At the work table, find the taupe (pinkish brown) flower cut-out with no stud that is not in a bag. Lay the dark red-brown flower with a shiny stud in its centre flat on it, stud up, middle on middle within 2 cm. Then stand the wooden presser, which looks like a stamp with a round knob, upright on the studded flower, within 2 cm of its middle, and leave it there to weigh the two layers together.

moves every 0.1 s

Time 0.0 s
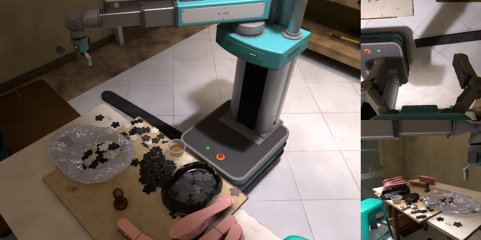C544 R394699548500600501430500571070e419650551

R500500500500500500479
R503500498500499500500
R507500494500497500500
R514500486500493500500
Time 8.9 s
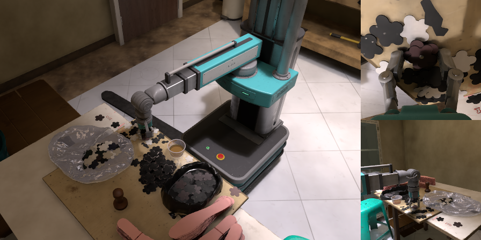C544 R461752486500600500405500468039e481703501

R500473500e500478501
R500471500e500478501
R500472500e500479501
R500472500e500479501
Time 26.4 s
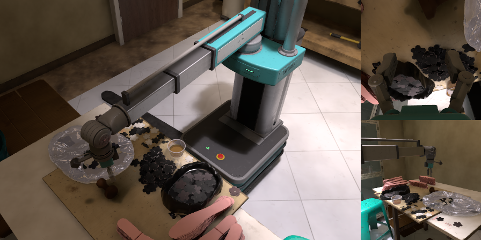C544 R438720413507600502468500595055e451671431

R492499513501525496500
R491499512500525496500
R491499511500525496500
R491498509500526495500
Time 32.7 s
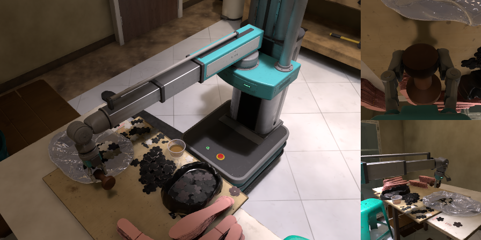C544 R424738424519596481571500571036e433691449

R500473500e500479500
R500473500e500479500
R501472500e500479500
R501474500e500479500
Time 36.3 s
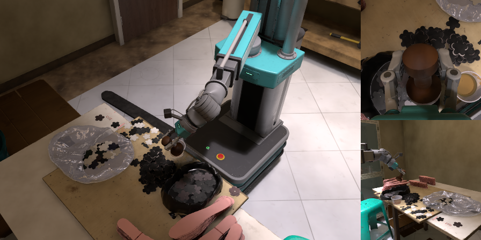C544 R487708435428567483478500598036e530675466

R532484488497489511500
R534483487496489511500
R536483487496489511500
R537483486495488512500
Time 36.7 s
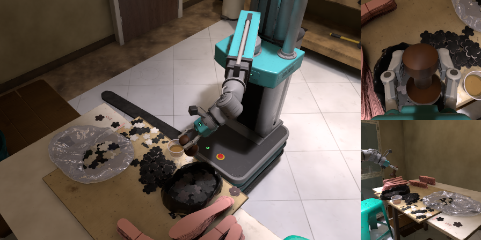C544 R503701429422553467462500592036e546675469

R538482485494488511500
R540481486494489511500
R542480486494489510500
R544480486494489510500
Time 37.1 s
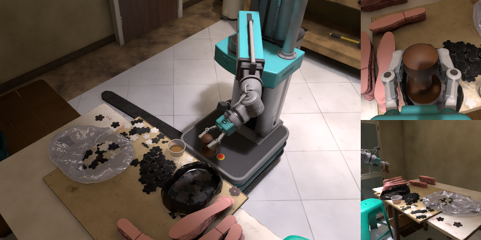C544 R522692422421536450446500584036e561675472

R545480486493489510500
R546481487492488510500
R543482489493489509500
R538484491494491507500
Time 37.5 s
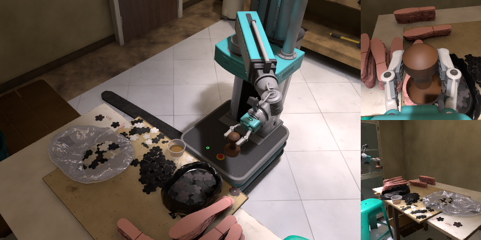C544 R541685417427519434433500574036e576675474

R527488493495494504500
R516492496497496502500
R507496498499498501500
hold
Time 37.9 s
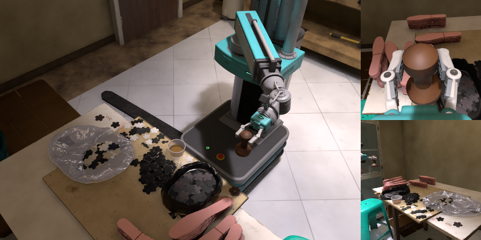C544 R548682415430514430429500571036e581675474

hold
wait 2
R500503500e500503500
R500507500e500508500
R500512500e500513500
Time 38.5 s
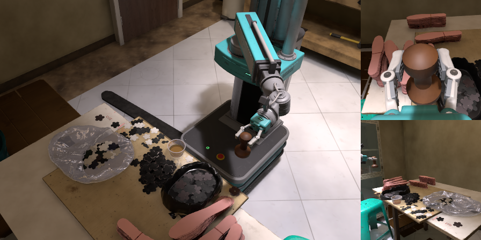C544 R548684415430514430429500571036e581676474

R500517500e500517500
R500522500e500520500
R500525500e500522500
R500527500e500522500
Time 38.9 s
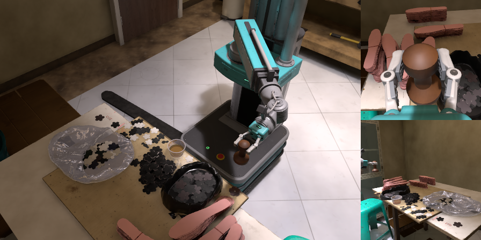C544 R548694415430515430429500571036e581685474

R500526500e500521500
R500524500e500521500
R500525501e500521500
R500525501e500521500
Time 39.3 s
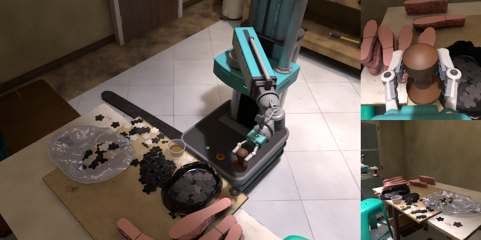C544 R548704415430516430429500571036e581695474

R500524500e500521500
R500524500e500521499
R500525500e500521499
R500525500e500521499
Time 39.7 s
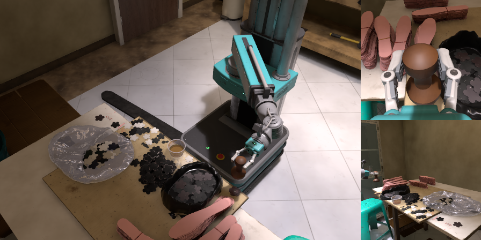C544 R548714415430516430429500571036e581705474

R500524500e500521499
R500524500e500521500
R500525500e500521500
R500525500e500521500
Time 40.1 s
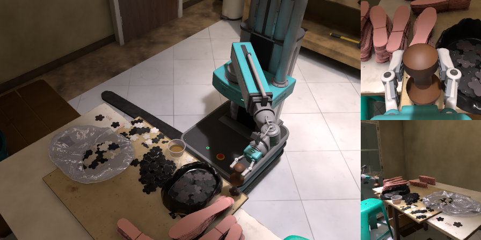C544 R548724415430516430429500571036e581715474

R500523500e500521500
R500524500e500521500
R500524500e500521500
R500522500e500521500
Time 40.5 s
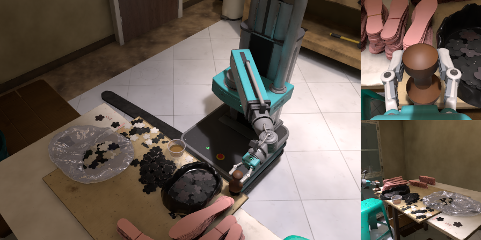C544 R548734415430515430429500571036e581725474

R500518500e500521500
R500513500e500516500
R500506500e500508500
hold
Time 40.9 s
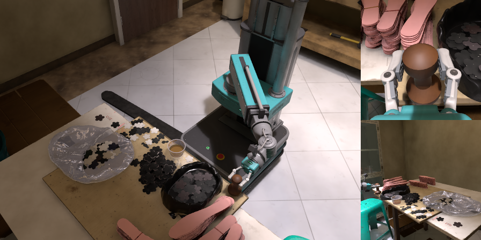C544 R548739415430514430429500571036e581732474

hold
R500500500500500500522
hold
hold
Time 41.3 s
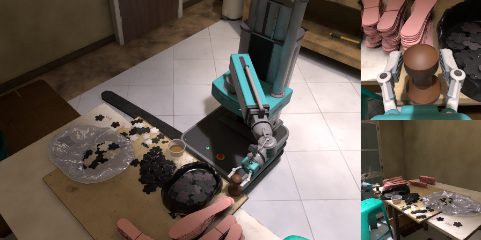C544 R548739415430514430429500571046e581732474

hold
hold
hold
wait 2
R500498500
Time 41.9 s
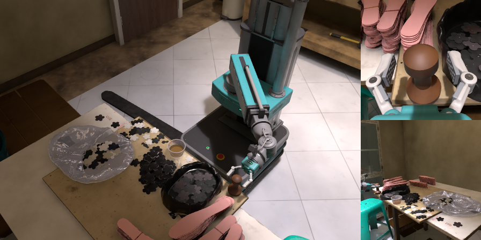C544 R548739415430514430429500571058e581732474

R500493500e500494500
R500486500e500486500
R500478500e500481500
R500472500e500478500
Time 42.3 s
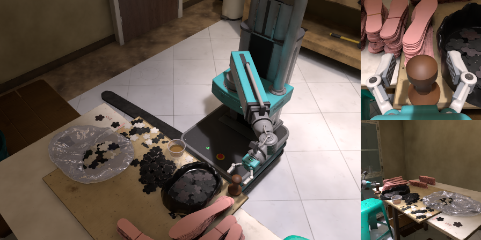C544 R548733415430513430429500571058e581726474

R500472500e500478501
R500474501e500479500
R500475501e500479500
R500476500e500479500
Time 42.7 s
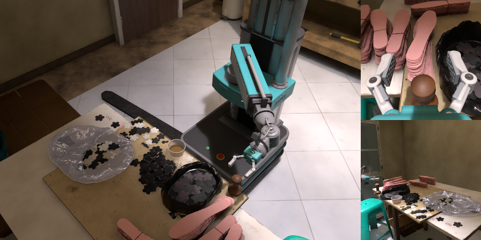C544 R548722415430512430429500571058e581716475

R500476499e500479499
R500479500e500479499
R500486500e500483500
R500494500
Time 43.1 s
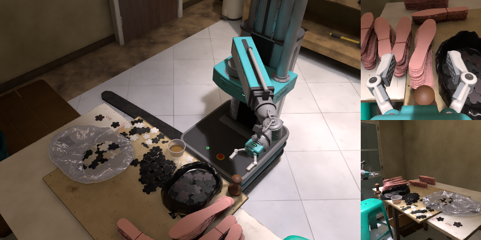C544 R548714415430514430429500571058e581707474

hold
hold
hold
hold
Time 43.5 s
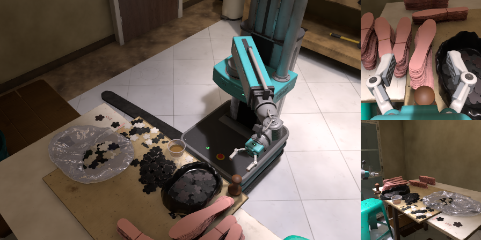C544 R548714415430514430429500571058e581707474

hold
hold
hold
hold
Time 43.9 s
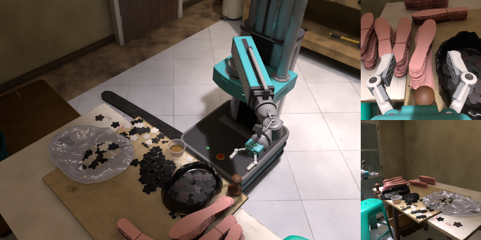C544 R548714415430514430429500571058e581707474

hold
hold
hold
hold
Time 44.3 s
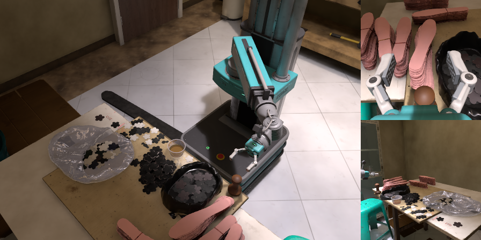C544 R548714415430514430429500571058e581707474

done
